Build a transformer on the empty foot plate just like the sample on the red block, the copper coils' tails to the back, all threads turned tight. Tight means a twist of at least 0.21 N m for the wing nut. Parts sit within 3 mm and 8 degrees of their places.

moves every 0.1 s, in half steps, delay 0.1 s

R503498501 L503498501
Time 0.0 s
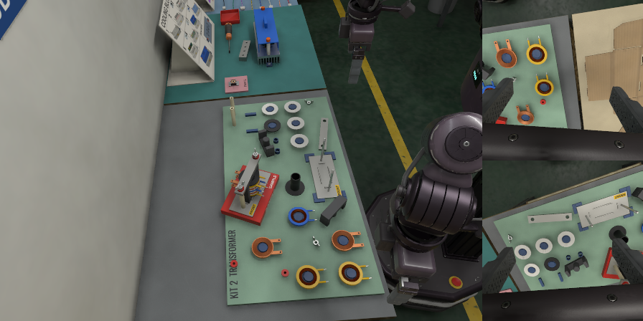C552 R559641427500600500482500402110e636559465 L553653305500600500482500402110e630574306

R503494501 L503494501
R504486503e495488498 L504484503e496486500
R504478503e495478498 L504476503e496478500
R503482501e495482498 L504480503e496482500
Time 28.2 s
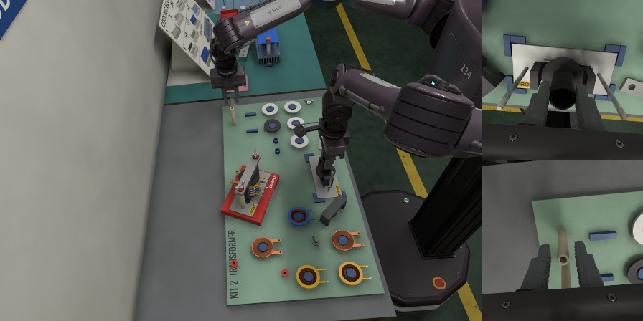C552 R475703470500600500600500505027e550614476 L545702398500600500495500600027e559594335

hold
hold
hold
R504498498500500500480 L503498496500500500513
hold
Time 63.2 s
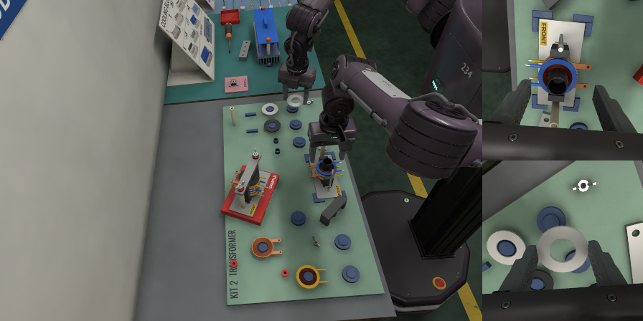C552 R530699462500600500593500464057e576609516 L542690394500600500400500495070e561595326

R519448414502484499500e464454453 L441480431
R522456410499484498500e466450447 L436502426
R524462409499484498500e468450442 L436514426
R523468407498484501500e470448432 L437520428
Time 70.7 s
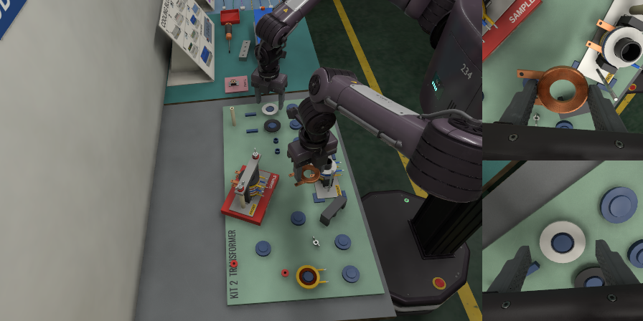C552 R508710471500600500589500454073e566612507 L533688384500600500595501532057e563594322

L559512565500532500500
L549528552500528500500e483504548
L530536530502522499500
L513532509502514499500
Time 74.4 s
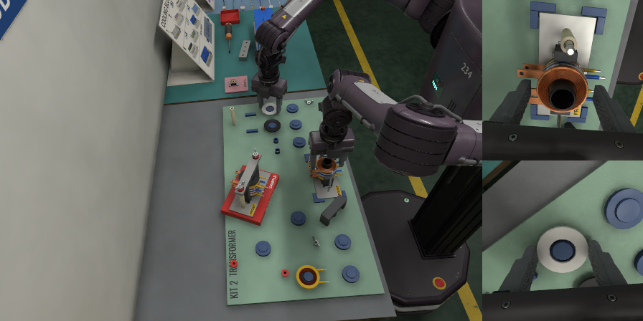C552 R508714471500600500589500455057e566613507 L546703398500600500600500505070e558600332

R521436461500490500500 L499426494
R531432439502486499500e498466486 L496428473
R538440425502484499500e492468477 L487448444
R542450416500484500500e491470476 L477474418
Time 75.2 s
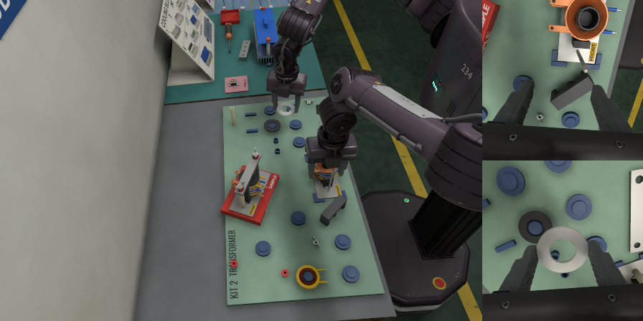C552 R522692443500600500597500474057e564599498 L538689373500600500600500505065e570593308

R549474411500484500500e477478447 L474530402
R548478409500484500500e476484445 L472534403
R547482407499482498500e477480438 L473536405
R547490407499482498500e483472426 L474536406e520538458
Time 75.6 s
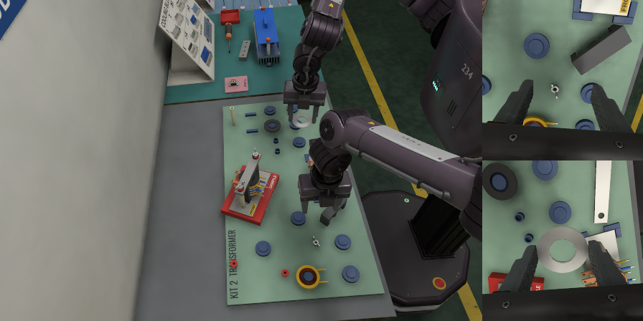C552 R533686423500600501599500487057e560594486 L532696351500600500600500505065e577598297

R548498409500484500500e484478424 L474536408e518542458
R546514414498484501500e479498428 L477540409e516540468
R541530423497486499500e477514431 L477538414e513542472
R529540449499488498500 L480532430
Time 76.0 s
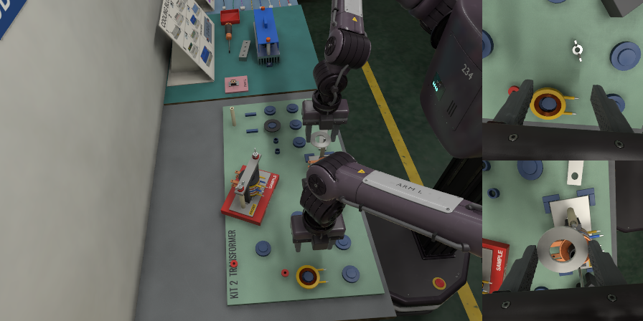C552 R543688403500600500600500500057e556592469 L527705330500600501600500505065e582607289

R515540475498490501500 L486522451
R506526495 L493510475
R504510503
R502500504500500500500
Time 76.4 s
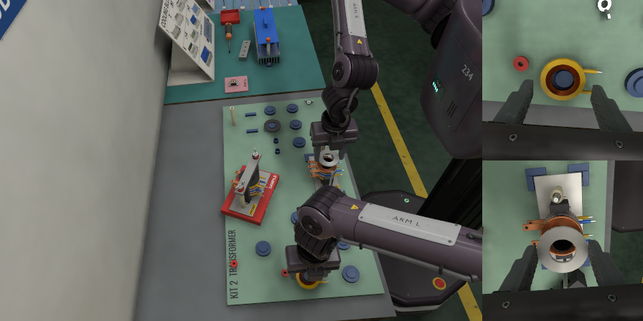C552 R545695398500600500600500505057e554595466 L524710321500600500600500505065e583610287

hold
hold
L501500502
hold
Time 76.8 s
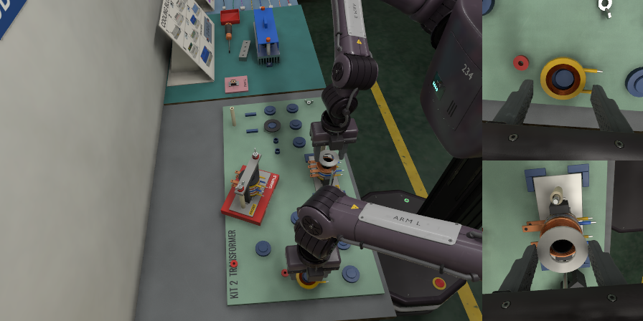C552 R545695398500600500600500505057e554595465 L524710321500600500600500505065e583610287

R503500505
hold
hold
R501500502 L503500501
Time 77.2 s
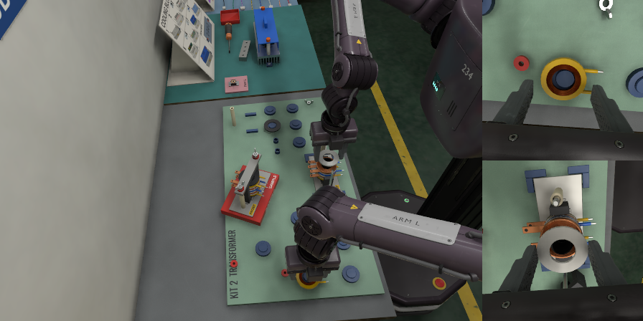C552 R545695398500600500600500505057e554595466 L524710321500600500600500505065e583610287

R501510502 L504512503
R501520502 L503526505e490520502
R501524502 L502528504e491528500
R501524502 L501520502e492520502
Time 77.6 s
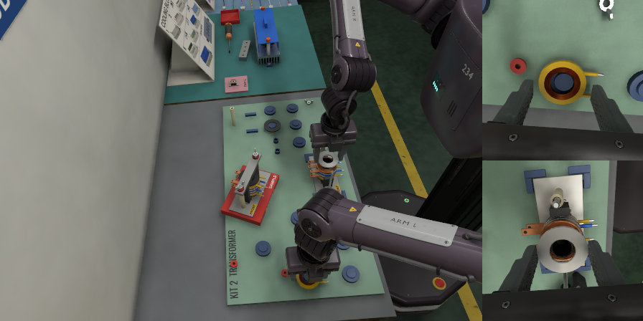C552 R545698398500600500600500505057e553597465 L524714321500600500600500505065e582613287

R503520501 L503508501e493512503
R504516503 Le496504502
hold
hold
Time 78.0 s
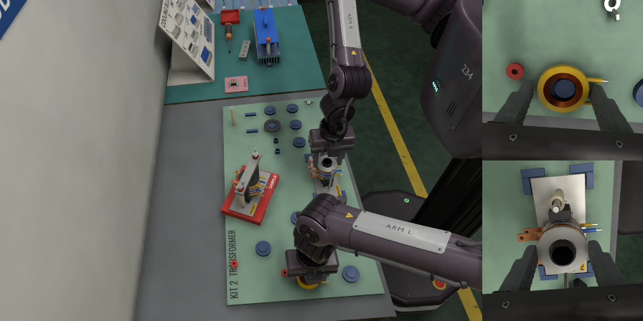C552 R545703398500600500600500505057e552599464 L524716321500600500600500505065e582614287

R501500502
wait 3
L502498504
L501498506
hold
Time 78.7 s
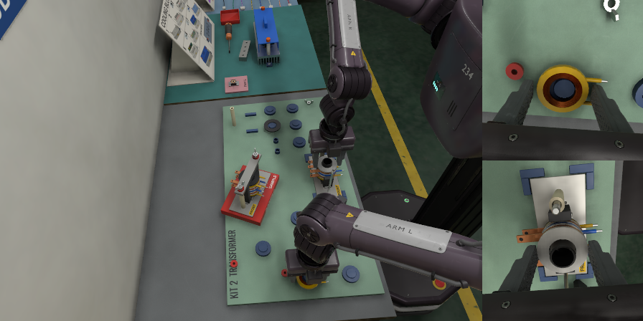C552 R545703398500600500600500505057e552599464 L524716322500600500600500505065e581614287

hold
hold
R503500501500500500513 L503498501500500500483
hold
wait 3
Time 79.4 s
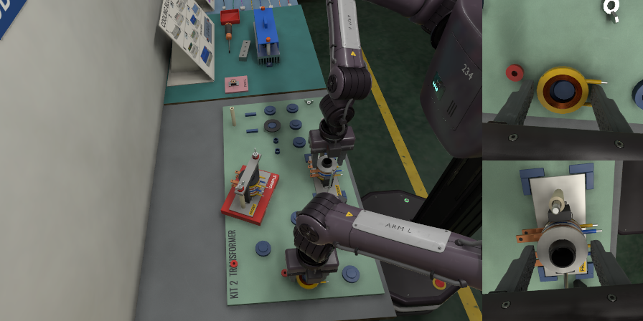C552 R545703398501600500600499505070e552599464 L524716322500600500600500505058e581614287

hold
R501490502 L502488504
R501474502 L502472504
R499454507498502501503 L507452514
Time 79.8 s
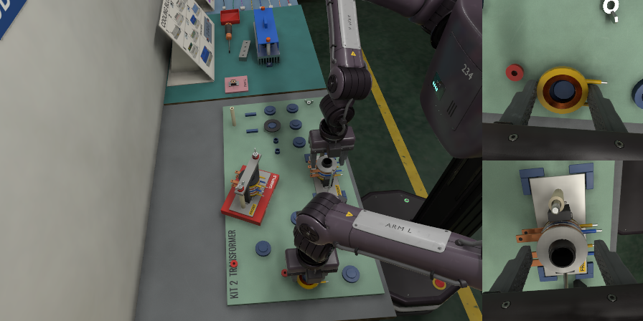C552 R545701398501600500600499505070e552598464 L524714322500600500600500505057e582613287

R496432515500504500500 L512434534
R483430530500508500500e523462529 L517426556
R467450553500508500500 L522432571
R456476571500508500500 L526442583e481462529
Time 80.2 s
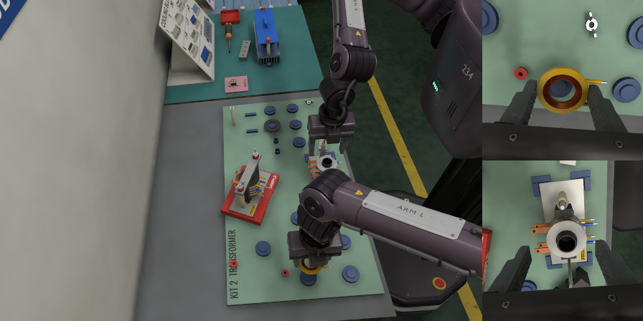C552 R542688402500600500600500501073e557591473 L526700331500600500600500505057e582608288

R449500579500510500500 L527450589e475454541
R448518582500510500500 L527456591e474458543
R450530581501510502500 L530462592e475456550
R453536578501510502500 L531468594e472462553
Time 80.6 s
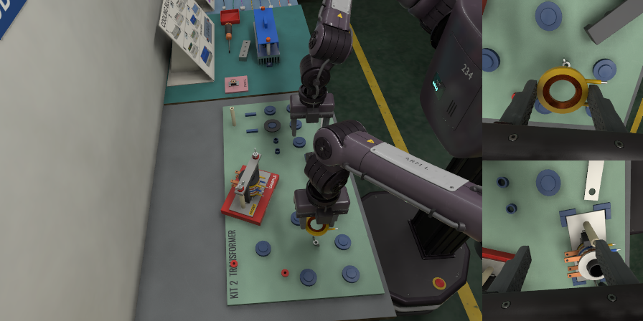C552 R530689420500600500600500494073e559593485 L532690350500600500600500505057e577598298

R452540576500510500500 L530472596e466474556
R452544576500510500500 L530478596e464484559
R454546575501510502500 L530486596e464484565
R455548570501510502500e494546525 L531494598e471474575
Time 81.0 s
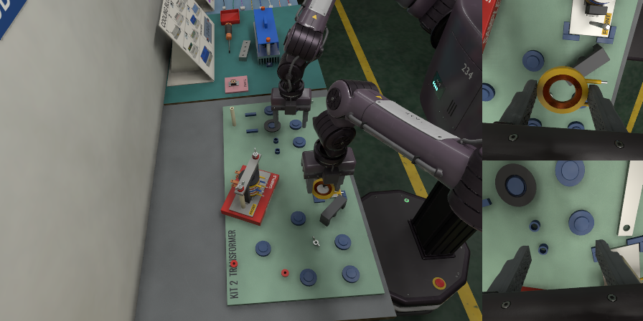C552 R519699436501600500599499486073e560599492 L538685371500600500600500505057e570593311

R458546566501508502500e493552523 L531500598e472480582
R466540556500506500500e495548518 L529516590e468500577
R476528538500506500500e493538508 L527534580
R486516522 L518544558
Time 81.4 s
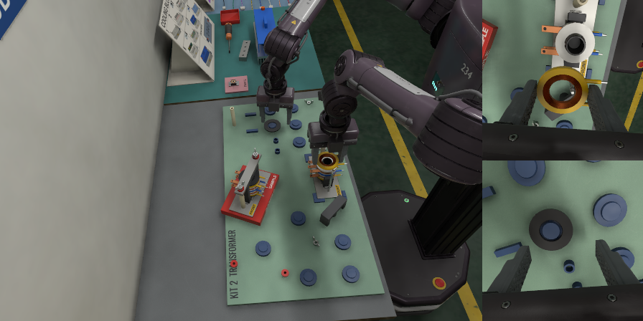C552 R510709450501600500598499480073e559609496 L544687393500600499600500505057e563591328

R496504506 L511540528
L505528506
L504512498
hold
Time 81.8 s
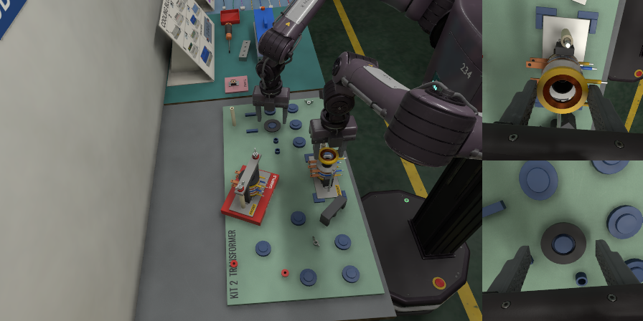C552 R509710452500600500598500480073e559610497 L545695399500600500600500505057e560595332

hold
hold
hold
hold
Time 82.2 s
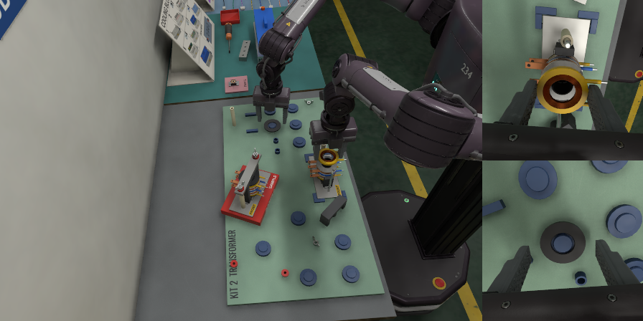C552 R509710452500600500598500480073e559609497 L545695399500600500600500505057e560595332

R502498495 L502498495
R504498494
hold
hold
hold
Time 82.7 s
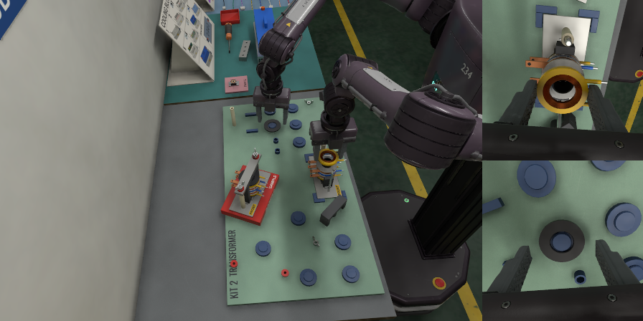C552 R509710451500600500598500480073e559610497 L545695398500600500600500505057e560595332

R502512499 L503510496
R501524502 L503520496
R501524502 L504522498
R501516497 L502520499
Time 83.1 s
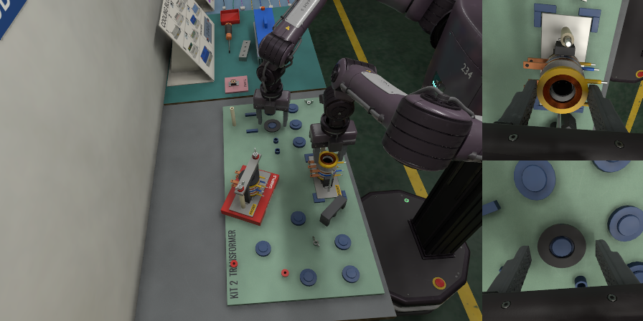C552 R509714452501600500598499480073e558612496 L546699398500600500600500505057e559597332

R503508496 L502516499
R502502499 L504512498
L504506498
hold
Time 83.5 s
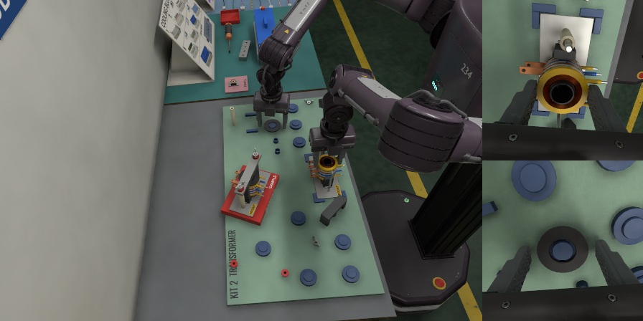C552 R509716451500600500598500480073e558612496 L546702398500600500600500505057e558599333

hold
R504498498500500500475 L501500497500500500513
hold
hold
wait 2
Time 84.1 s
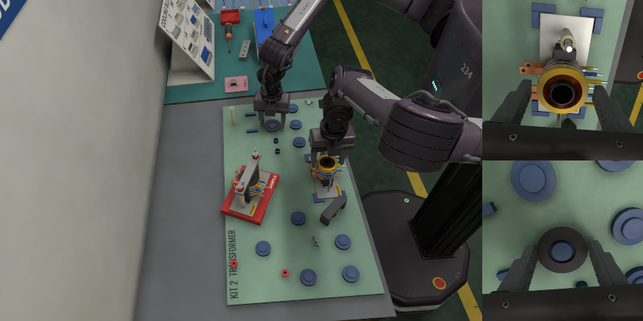C552 R509716451500600500598500480057e558613496 L546702398500600500600500505070e558599333

hold
R502494499 L502496499
R501482497 L502484499500504500500
R504466494 L503470496500508500470
R516446482501496502500 L502452490501516502500
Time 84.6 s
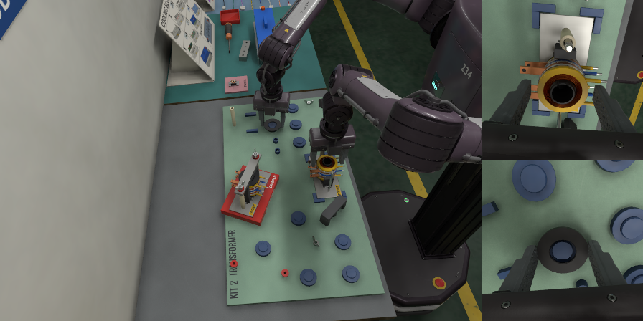C552 R509713451500600500598500480057e559611497 L545700398500600500600500503070e559597332

R526432466501492502500 L502440481501526502500
R535430448500492500500e501464484 L501444460500532500500
R544438435501492497500e497464475 L498458439499534498500
R549446426502490499500e493472470 L494484426500534500500
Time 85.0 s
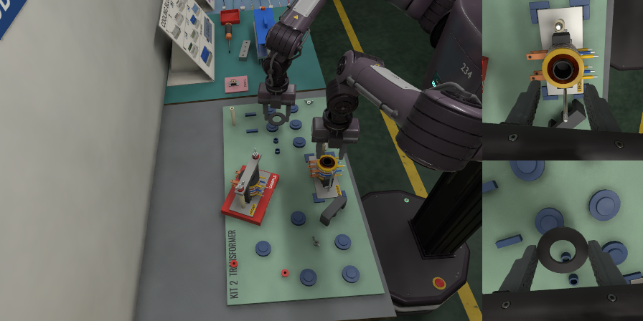C552 R515699443500600500599500485057e560603495 L545688392500600500598500483040e565589323

R551454425500490500500e492478468 L494506421500534500500
R551460425499490498500e493468461 L496520422500532500500
R552464422499490498500e494460450 L496528427500532500500
R555470419500492500500e491470449 L496536431498534501500
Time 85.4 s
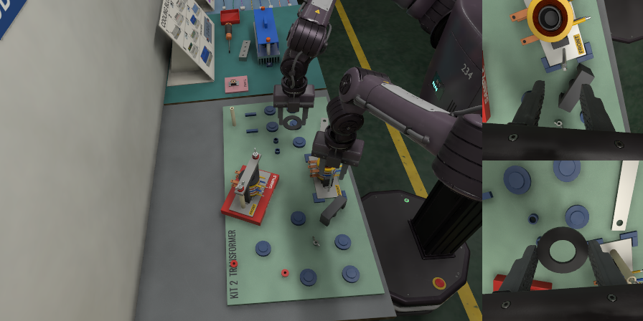C552 R526690426500600500600500492057e559596487 L544690375500600501591500458040e571590310

R557476420500492500500e487484449 L498540430498534501500
R556488421500490500500e483492446 L496538435500532500500
R556500421500490500500e483498440 L496536444500530500500e509532463
R551520430499492498500e479510441 L498530459498522501500e504532471
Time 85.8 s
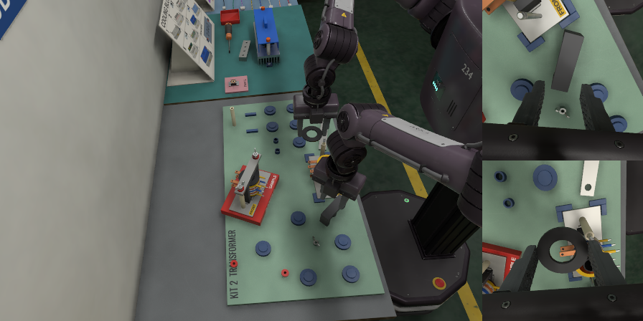C552 R538686408500600501600500499057e556593474 L543699360500600501577500437040e575595301

R540538444499492498500 L500520471498514501500
R524540467498494501500 L501508488500508500500
R510534489498496501500
R504520500 L502498504
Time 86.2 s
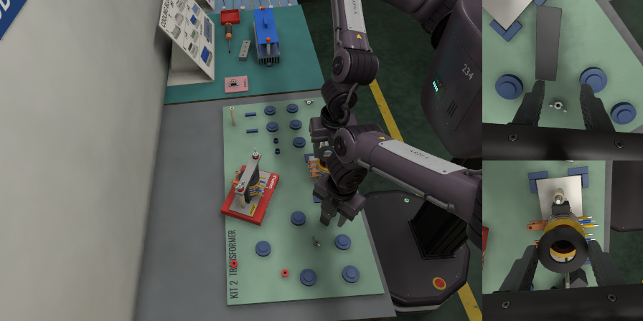C552 R545693398500600501600500504057e553597466 L543703355500600501571500429040e576598298

hold
hold
hold
hold
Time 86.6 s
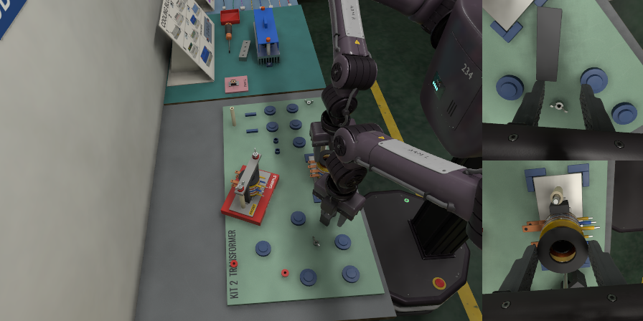C552 R545695398500600500600500505057e553598466 L543703355500600500571500429040e576598298

hold
R503498505 L502498504
R501500506 L503498505
hold
hold
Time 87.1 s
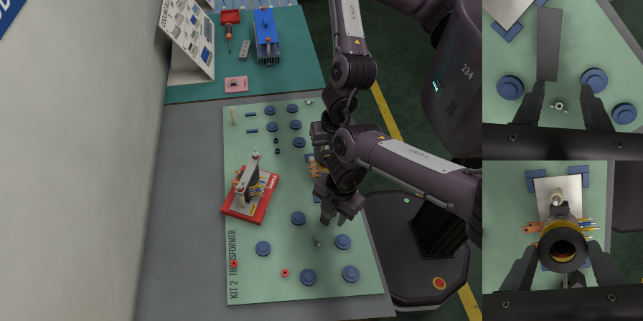C552 R545695398500600500600500505057e553598466 L543703355500600500571500429040e576598299

R503498501
hold
R503504501
R501514502
R501520502
R502520504
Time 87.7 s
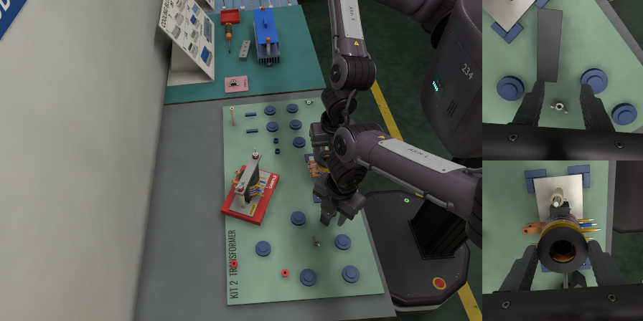C552 R545697398500600500600500505057e552599466 L543703355500600500571500429040e576598299

R504514503
R503506501
hold
hold
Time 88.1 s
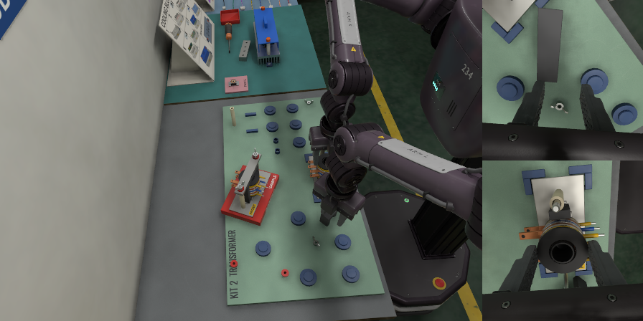C552 R545700398500600500600500505057e551601466 L543703355500600500571500429040e576598299

R501500502500500500513
hold
hold
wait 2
R503498501
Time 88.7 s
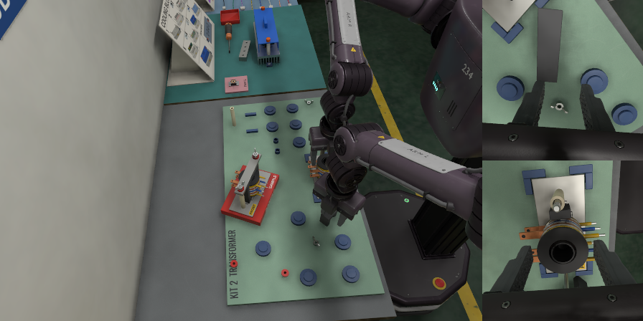C552 R545700398500600500600500505070e551601466 L543703355500600500571500429040e576598299

R503496501500500500460 L502498504
R500484504500500500460 L505498511
R494468510500500500460 L509500520
R476454524e516472524 L514500535
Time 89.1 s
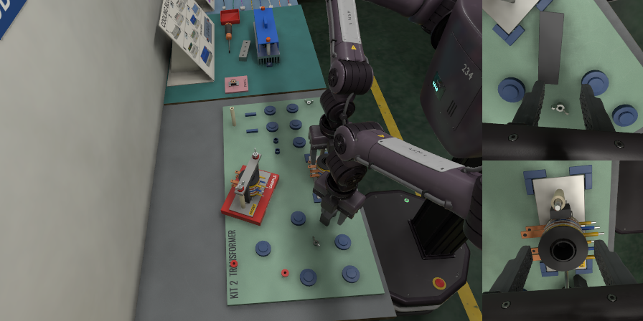C552 R544697399500600500600500505070e552599467 L543703357500600500571500429040e575597300

R456448543 L517498545
R441456557498500501467 L515498542
R431468564 L512500530
R426480568 L507500514
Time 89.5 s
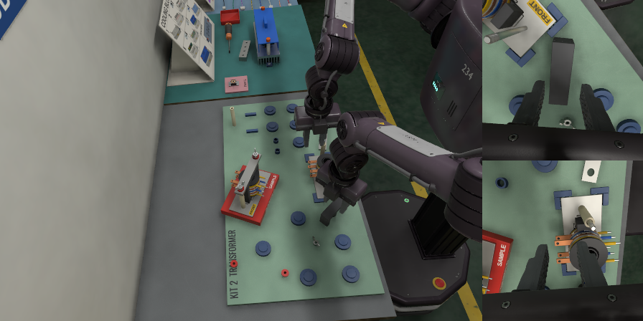C552 R532688410500600499600500505027e556594476 L546703366500600500571500429040e571597305

R425486566
R425492566e506496513 L503498501
R425496566
R426498568
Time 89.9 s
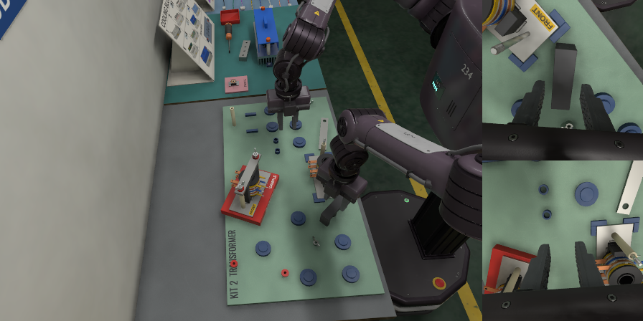C552 R514686424500600499600500505027e558593481 L546703366500600500571500429040e570597305

R424502569
R424504569
R425506566
R427510565
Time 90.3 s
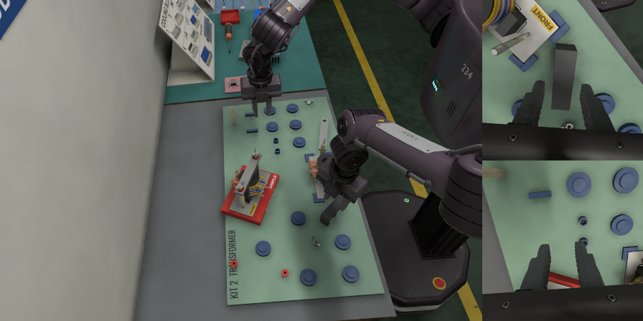C552 R497687440501600499600499505027e557596481 L546703366500600500571500429040e570597305

R427512565
R429514565
R433516560
R452518545
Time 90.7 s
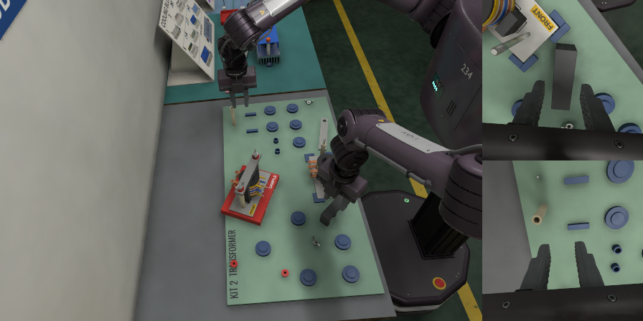C552 R480690454501600499600499505027e552603474 L546703366500600500571500429040e570597305

R471516527
R488508512
hold
hold
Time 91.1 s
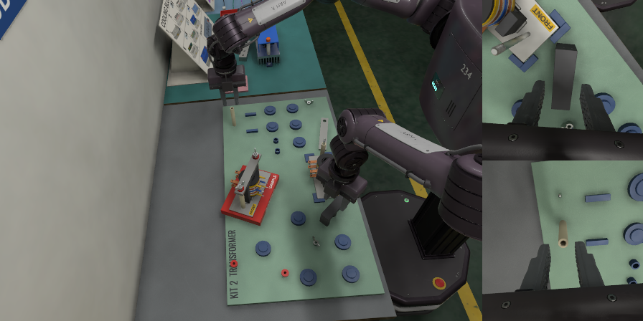C552 R476693457500600500600500505027e550606471 L546703366500600500571500429040e571597305

hold
hold
R504500498 L502500499
R505500497 L501500497
hold
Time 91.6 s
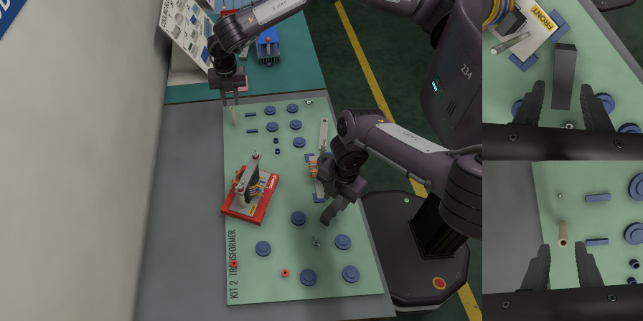C552 R476693457500600500600500505027e550606471 L546703366500600500571500429040e571597305

hold
hold
L503508501
L503520501
L503526501
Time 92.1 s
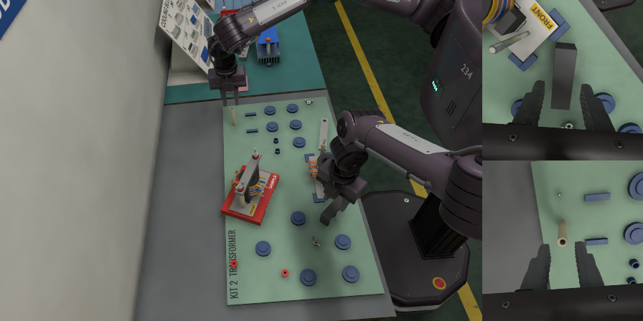C552 R476693457500600500600500505027e550606471 L546704366500600500571500429040e570599306

L503526501
R504500500 L503522501
L502514499
hold
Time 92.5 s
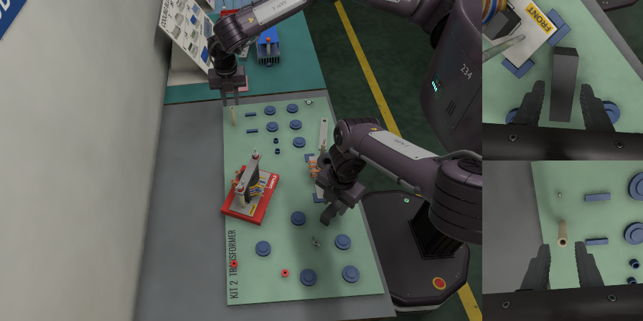C552 R476693457500600500600500505027e550606471 L546710366500600500571500429040e568601306

L503500501
hold
hold
L502498499500500500476
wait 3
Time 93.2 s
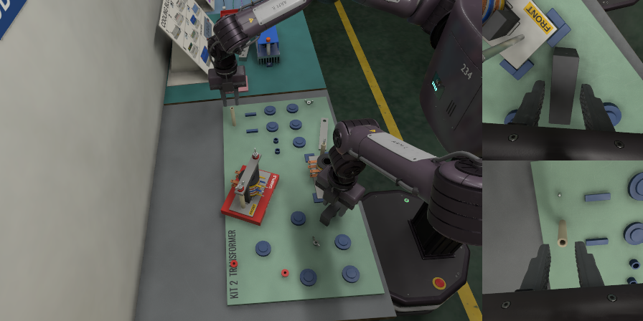C552 R476693457500600500600500505027e550606471 L546710366500600500571500429038e568601306

hold
hold
L503498501
L503484501
